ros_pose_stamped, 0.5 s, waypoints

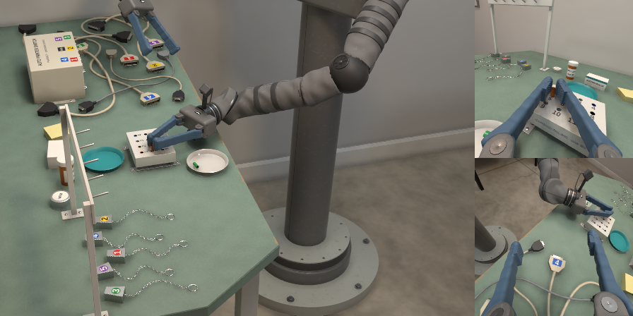R 453 -241 147, 14 77 -62, 92 13 38, 124. L 707 -29 65, 99 -14 -1, -14 -99 -1, 7. Camera 1866 1102 1128, -66 -50 -57, -62 79 3
right_pose: {position: {x: 0.4532, y: -0.2410, z: 0.1472}, orientation: {x: -0.529, y: -0.729, z: -0.392, w: 0.186}}
right_gripper: {position: 0.1240}
left_pose: {position: {x: 0.7066, y: -0.0292, z: 0.0645}, orientation: {x: 0.708, y: -0.053, z: 0.702, w: 0.043}}
left_gripper: {position: 0.0066}

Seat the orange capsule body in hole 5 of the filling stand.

right_pose: {position: {x: 0.4532, y: -0.2410, z: 0.1473}, orientation: {x: -0.529, y: -0.729, z: -0.392, w: 0.186}}
left_pose: {position: {x: 0.7063, y: -0.0299, z: 0.0611}, orientation: {x: 0.709, y: -0.053, z: 0.702, w: 0.043}}
left_gripper: {position: 0.0080}
